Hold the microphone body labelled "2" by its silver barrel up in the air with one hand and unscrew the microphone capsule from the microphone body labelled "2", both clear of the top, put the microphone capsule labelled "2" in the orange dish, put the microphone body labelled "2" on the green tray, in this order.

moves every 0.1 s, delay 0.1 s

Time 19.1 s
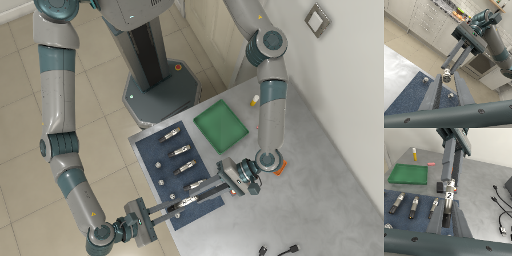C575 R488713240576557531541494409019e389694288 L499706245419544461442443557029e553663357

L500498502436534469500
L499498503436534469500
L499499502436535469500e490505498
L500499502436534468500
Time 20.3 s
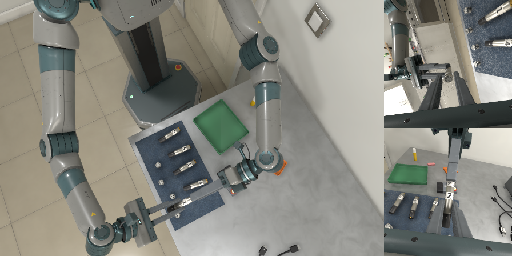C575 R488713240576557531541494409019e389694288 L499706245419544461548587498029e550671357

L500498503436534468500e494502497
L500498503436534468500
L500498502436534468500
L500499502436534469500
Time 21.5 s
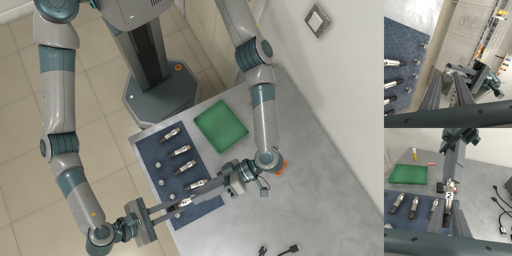C575 R488713240576557531541494409019e390694288 L499706245419544461481418446029e547675357

L500499503
L501498502495502498471
hold
hold
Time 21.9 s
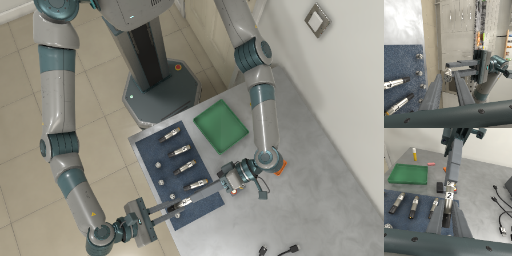C575 R488713240576557531541494409019e389694288 L499707245419544461466411470024e547676358

L500498502500500500500
L500498503503498502500
L500498503519490510500e497493496
L500498503537480519500
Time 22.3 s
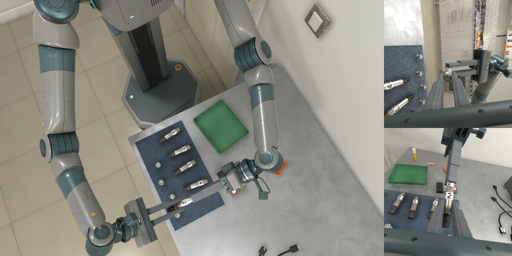C575 R488713240577557531541494409019e389694288 L499707245419544461466411470018e547676357

L500498503552472526500
L500498503559468529500
L500498503562466530500e499492497
L500498503563466531500
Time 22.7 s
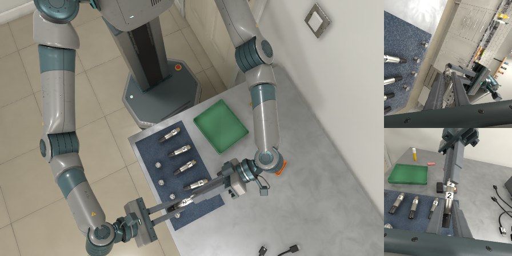C575 R488713240576557531541494409019e389694288 L499706245419544461497430429018e548675358

L500498503563466531500
L501499503563466532500
L501499503564465531500e499492496
L500498503564465531500
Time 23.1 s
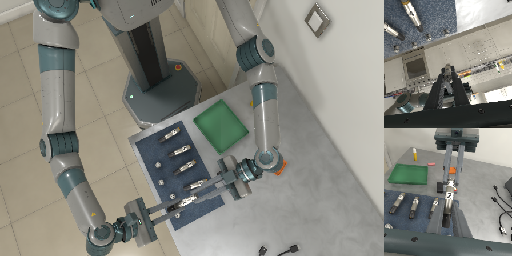C575 R488713240576557531542494409019e390694288 L499706245419544460536484408018e549674358

L500498503564466531500
L500498504564466532500
L500498504564466532500e498491496
L500498504564466532500e499490496
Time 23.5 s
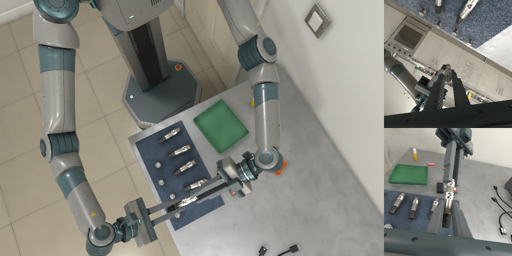C575 R488713240576556531542494409019e390694288 L499706245419544460559562448018e550673358

L500498504564466531500
L500498504564466531500
L500498504564466531500
L500498504564466532500
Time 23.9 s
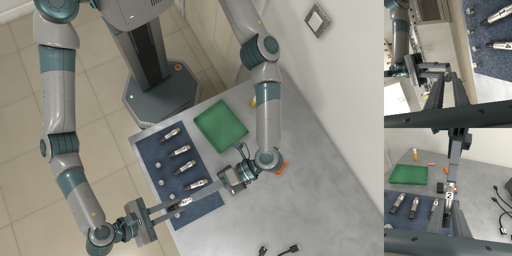C575 R488713240576556531542494409019e390694288 L499706245419544460543590512018e551670358

L500498504563466532500e496492494
L500498504563466532500e497490495
L500497504563466532500
L500497504564466532500
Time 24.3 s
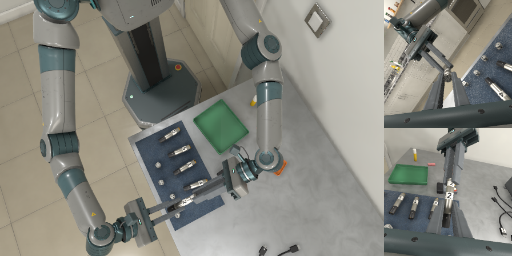C575 R488713240576556531542494409019e390694288 L499707245419544460492559580018e552669358

L500497504564466532500
L500497504564466532500
L500497504564466532500e496491496
L500497504560468530500e496491495
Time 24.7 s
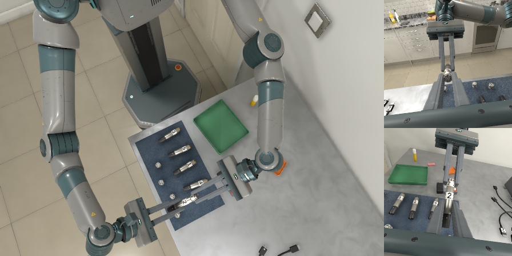C575 R488713240577556531541494409019e390694288 L499707245419544460455499589018e553667357

L501497503545476523500e495491496
hold
L501497503512494506500
hold
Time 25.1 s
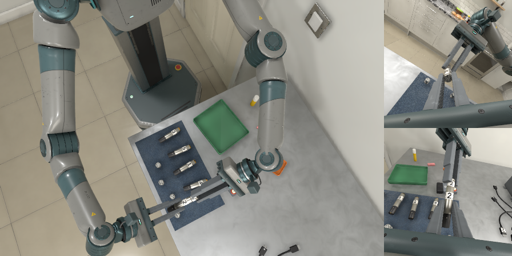C575 R488713240577556531541494409019e390694288 L499706245419544461441437551018e553664357

hold
hold
L501498503500500500511
hold
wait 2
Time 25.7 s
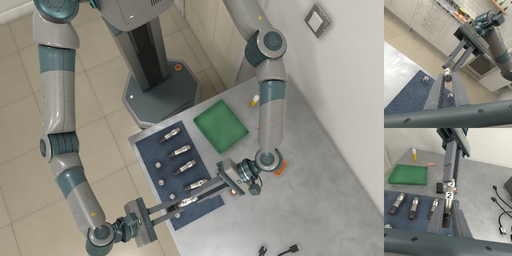C575 R488713240577556531541494409019e389694288 L499706245419544461441434547018e553664357

hold
hold
L500498504496502499500
L499498503481510491500
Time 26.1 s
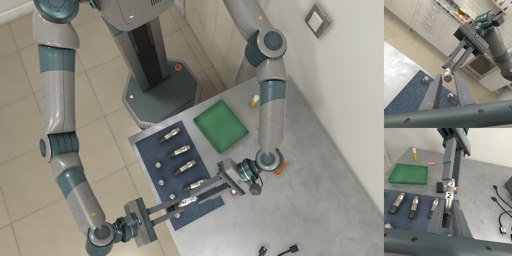C575 R488713240576557531541494409019e389694288 L500706245419544461441434547029e553663357

L499499503463520482500
L499499503448528474500
L499499503441533471500
L499499503438534469500
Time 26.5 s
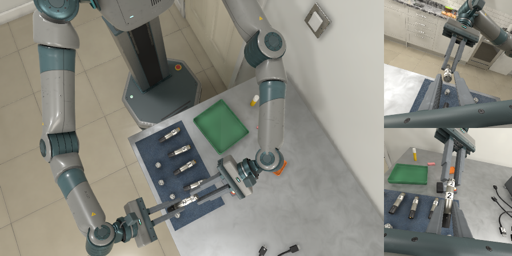C575 R488713240576557531541494409019e389694288 L499706245419544461443459571029e553665357

L500499503437535469500e489506496
L500498502436534469500
L500498502436535469500
L499499502436534469500
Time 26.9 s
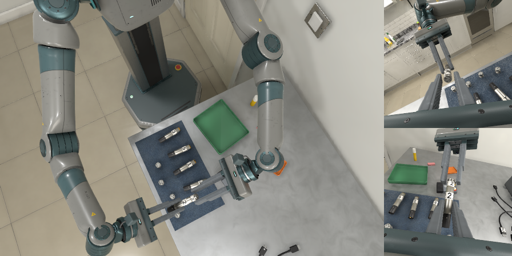C575 R488713240576557531541494409019e389694288 L500706245419544461478539589029e552668357

L499499503436535468500e492503497
L499499503436534468500
L500498503436534468500
L500498502436534469500
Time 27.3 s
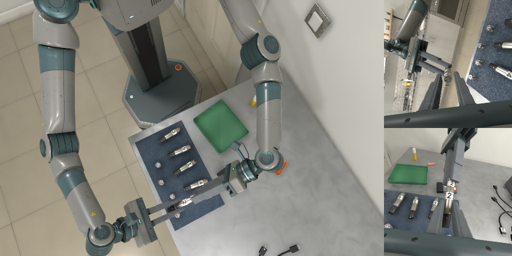C575 R488713240576557531541494409019e390694288 L499706245419544461526586544029e551670358

L500498502437535469500
L499498502437535468500e490501495
L499499503436534468500
L500499503436534468500
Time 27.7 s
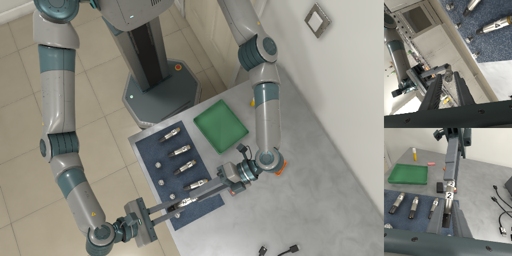C575 R488713240576557531541494409019e390694288 L499706245419544461556577470029e550672357

L501499503436534469500
L500498502436534468500e492501496
L499499502436535468500
L499498502436535468500
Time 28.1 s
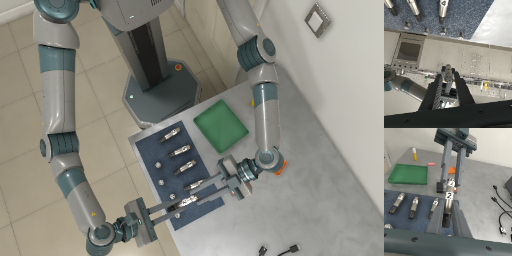C575 R488713240576557531541494409019e390694288 L499706245419544460551517416029e549674358

L499499503436535468500
L500499503436534469500e494501496
L500499503436534469500
L500498503437534469500
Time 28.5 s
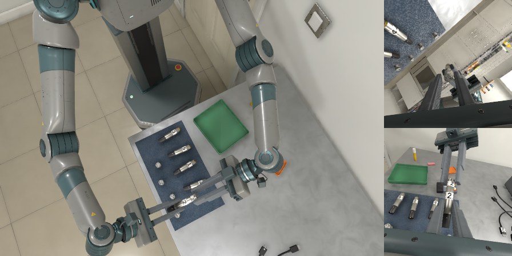C575 R488713240576557531541494409019e390694288 L499706245419544461511446417029e548675358

L500498502440533470500
L499498502455524478500
L500499502473514487500
L500499503488506494500
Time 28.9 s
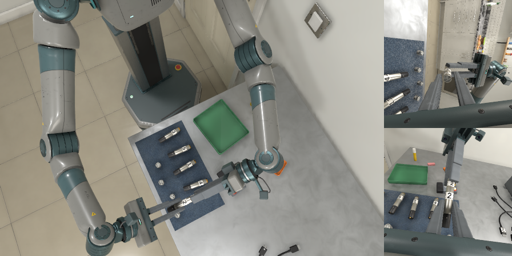C575 R488713240576557531541494409019e390694288 L499706245419544461470412463029e547675357

L501498503495502498470
hold
hold
L500498502500500500500
L500498502503498501500
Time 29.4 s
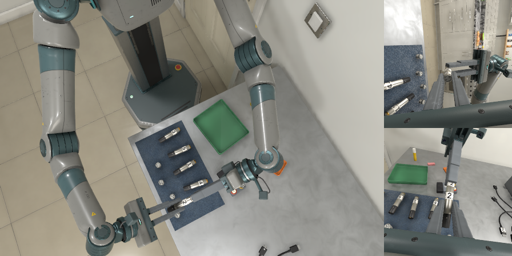C575 R488713240576557531541494409019e390694288 L499706245419544461466411470018e547676358

L500498502519490509500
L500498503537480518500e499493497
L500498503552472526500
L500498503559468529500
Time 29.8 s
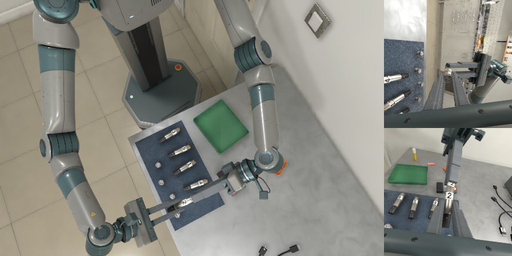C575 R488713240577557531541494409019e389694288 L499706245419544461475414455018e547675357

L501498503562466531500
L500498503563466531500
L500499503563465531500e500493497
L500499503563466531500
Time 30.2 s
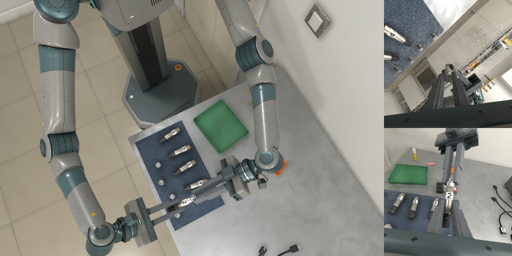C575 R488713240576556531541494409019e390694288 L499706245419544461515450415018e548675358

L501498503564466531500
L501498504564466532500
L500498504564466531500e498492496
L500498504564466531500e499491497
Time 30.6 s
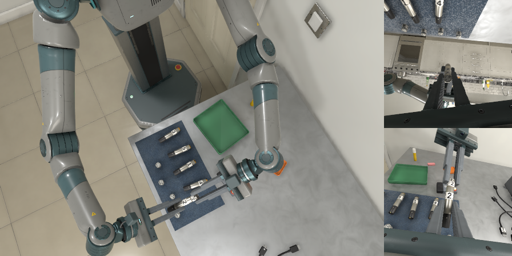C575 R488713240576557531541494409019e390694288 L499706245419544460555530422018e549673358

L501498504564466532500e499490496
L501498504564466532500
L500498504564466532500
L500498504564466532500
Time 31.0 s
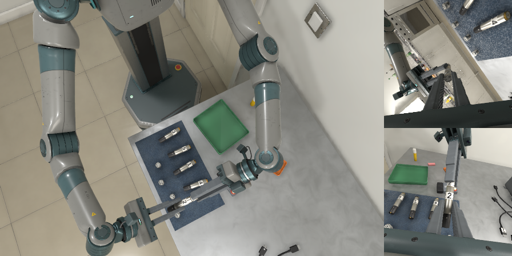C575 R488713240576557531542494409019e390694288 L499706245419544460553583484018e551672358

L500498504564466532500
L500498504564466532500e497490496
L500498504564466532500
L500497504563466532500
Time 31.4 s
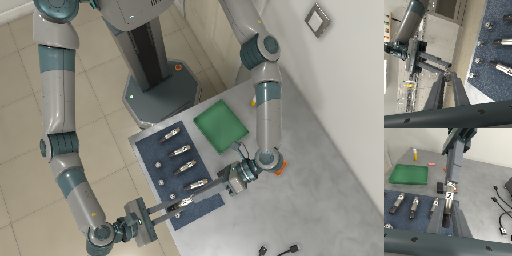C575 R488713240576556531542494409019e390694288 L499706245419544460517581556018e551670358

L500497504563466532500
L500497504563466532500
L500497504564466532500e496490495
L500497503564466532500
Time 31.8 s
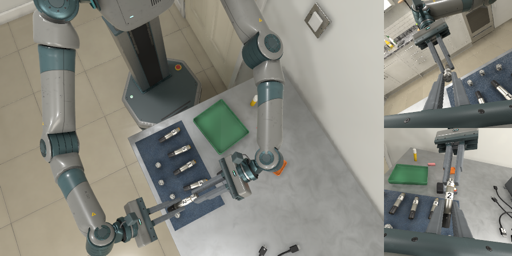C575 R488713240576556531542494409019e390694288 L499706245419544460469526591018e552668358

L500497503564466532500
L501497503561468530500
L501497504545476522500
hold
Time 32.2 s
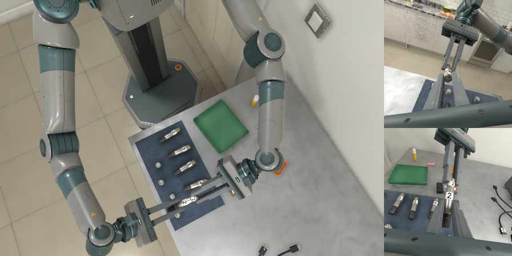C575 R488713240577556531541494409019e390694288 L499706245419544461444462573018e553665357

L501497504511494506500
hold
hold
hold
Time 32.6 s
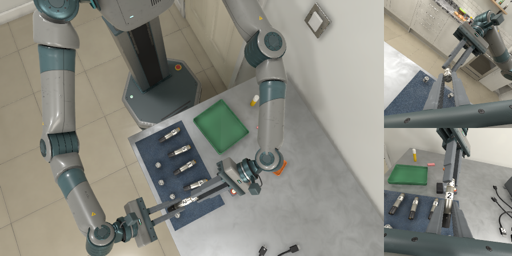C575 R488713240577556531541494409019e390694288 L499706245419544461441435547018e553665357

L500498503500500501511
hold
hold
hold
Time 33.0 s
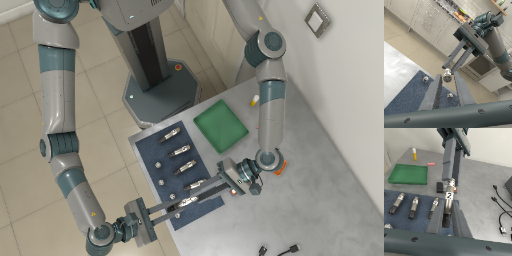C575 R488713240576557531541494409019e389694288 L499706245419544461441434547029e553665357

L500498503497502498500
L500498503481510490500
L500498503463520481500e493502496
L500499503448528474500
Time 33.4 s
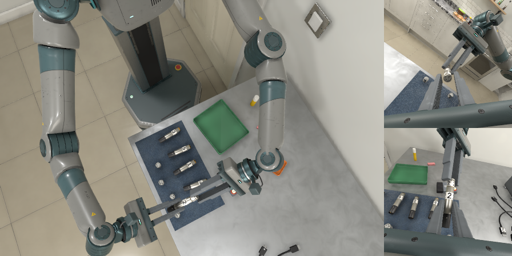C575 R488713240576557531541494409019e389694288 L500706245419544461441435548029e553665357

L500499503440533471500
L499499503438534469500
L499499502437535469500e490505497
L499498502436534469500
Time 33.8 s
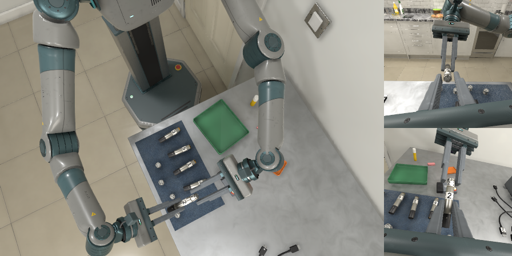C575 R488713240576557531541494409019e389694288 L500706245419544461454494589029e552667357

L500499502436535469500
L500498503436535469500
L500498503436535468500e491503496
L499498503436534468500
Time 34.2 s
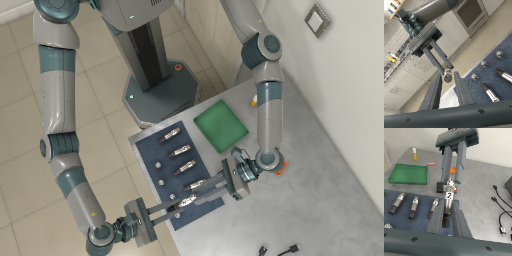C575 R488713240576557531541494409019e390694288 L500706245419544461490555583029e552669357

L499498502436534468500
L500499502437534469500
L499499502437535469500
L499499503437535469500e490502496
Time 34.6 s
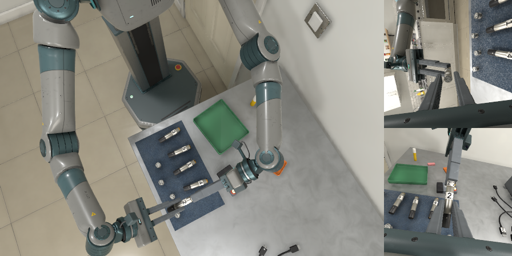C575 R488713240576557531541494409019e389694288 L499706245419544460541590517029e551671358

L500499503436534468500
L500499503436534468500
L501498503436534468500
L500498502436535469500e491499496
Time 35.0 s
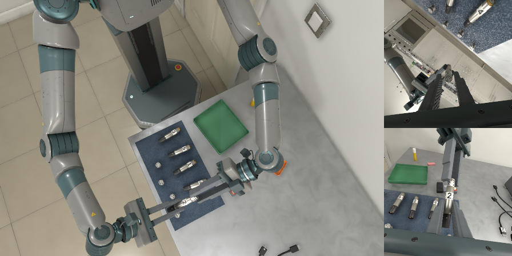C575 R488713240576557531541494409019e390694288 L499706245419544461559559445029e550673358

L499498502436535469500
L499498502436535469500
L500498502436534468500
L500499503436534468500
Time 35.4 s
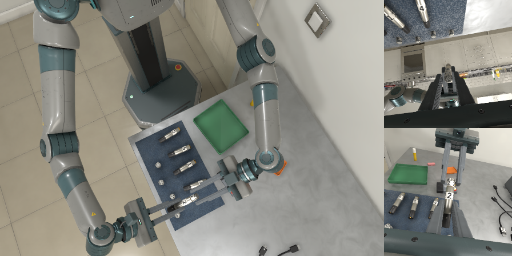C575 R488713240576557531541494409019e390694288 L499706245419544461543499410029e549674357

L500499503436534468500
L500499503436534469500e493499495
L499499502439533470500
L499499502455524478500
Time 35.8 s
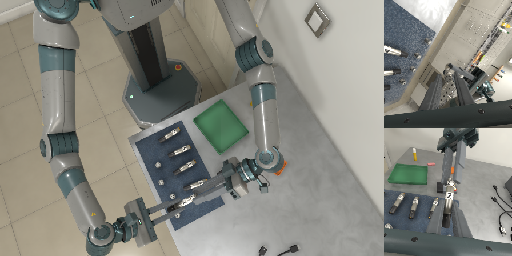C575 R488713240576557531541494409019e390694288 L499706245419544461493427432029e548676358

L500498502473515487500
hold
L500498503496502498470
L500498503
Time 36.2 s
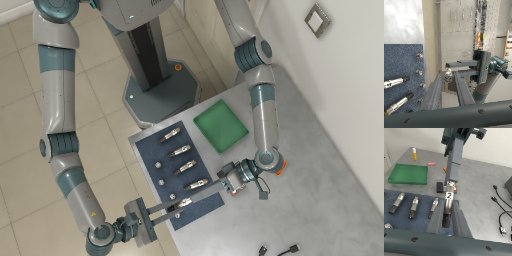C575 R488713240576557531541494409019e389694288 L499706245419544461467411469029e547675357

hold
hold
L500499503503498502500
R500498502500501500500 L500499502518490509500
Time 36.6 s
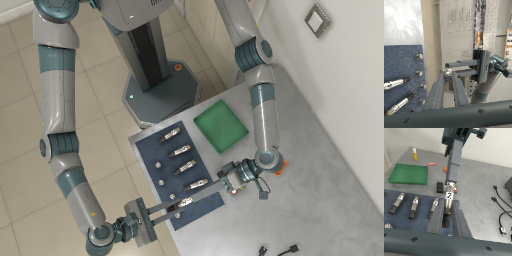C575 R488713240576557531542494409019e390694288 L499706245419544461466411470018e547675358

L500498502536480518500
L500498503552472525500
L500498503559468529500e499493497
L500498503562466530500
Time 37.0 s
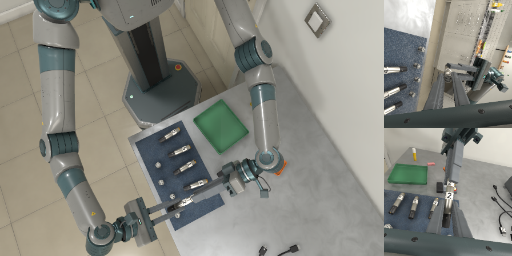C575 R488713240577557531541494409019e389694288 L499706245419544461485420442018e547675357

L500499503563466531500
L500499503564465531500
L500499503564465531500
R500498501 L500498503564466531500e498491496
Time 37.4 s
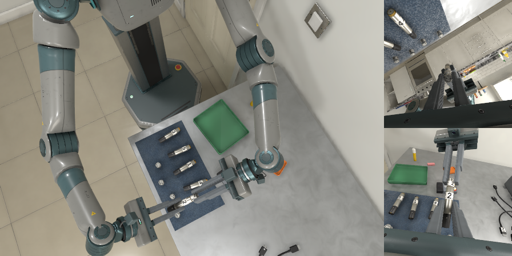C575 R488713240577557531541494409019e389694288 L499706245419544460532475408018e549674358

L500498503564466532500
L500498503564466532500
L500498504564466532500
L500498504564466532500e498491496
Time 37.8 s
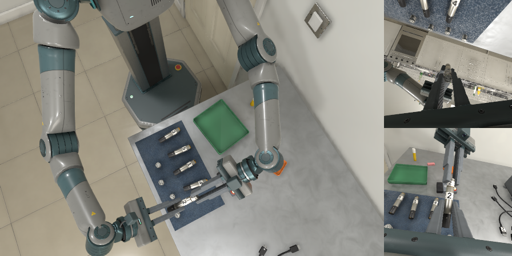C575 R488713240576557531541494409019e389694288 L499706245419544460558547434018e550673358

L500498504563466532500e499490496
L500498504563466532500
L500498504563466532500
L500498504564466532500
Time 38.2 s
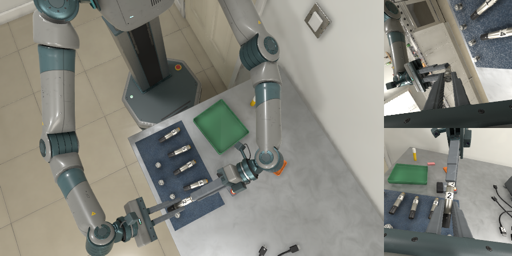C575 R488713240576557531541494409019e389694288 L499706245420544460550586493018e551671358

L500498504564466532500
L500498504564466532500e496491495
L500498504563466532500e497491495
L500498503563466532500e496491496
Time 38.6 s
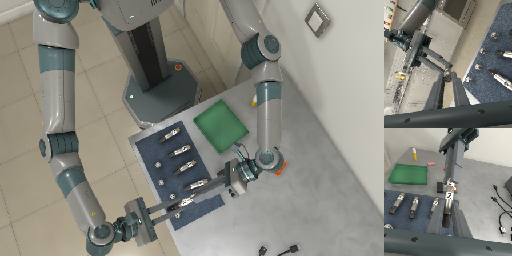C575 R488713240576557531541494409019e389694288 L499706245420544460511577563018e552669358

L501497503563466532500
L500497503564465532500
L500498503564465532500
L500498504564465532500e498492496
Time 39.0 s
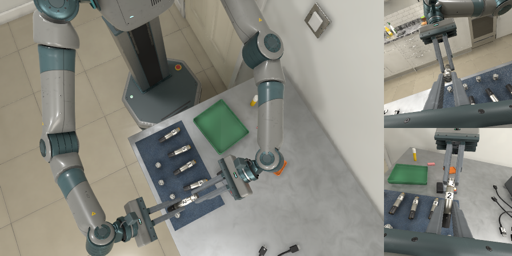C575 R488713240576557531541494409019e389694288 L500706245419544461460508591018e552667357

L501498504560467530500
L501497504545476522500
hold
L501498503512494506500
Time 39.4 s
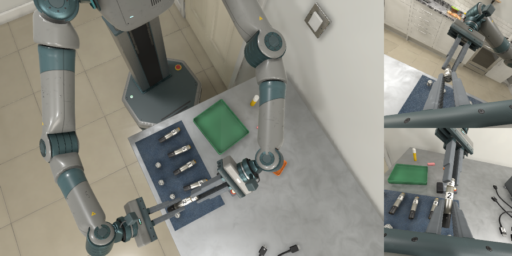C575 R488713240576557531541494409019e389694288 L499706245419544461441448562018e553665357

hold
hold
hold
L501498504499500500512
